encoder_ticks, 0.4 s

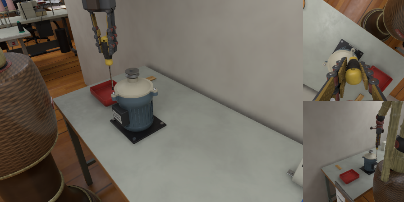R joints 14 -7 33 113 0 40 117, 430 -97 384, 0 0 -100, -75 66 0, 31. Torso joints 377. Base. Camera 278 -806 623, 33 76 -55, 90 -43 -5
2206,1971,2427,3338,2049,2506,3380,31,377,0,0,2048

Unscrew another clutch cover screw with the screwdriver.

2209,1979,2440,3341,2054,2482,3020,0,377,0,0,2048
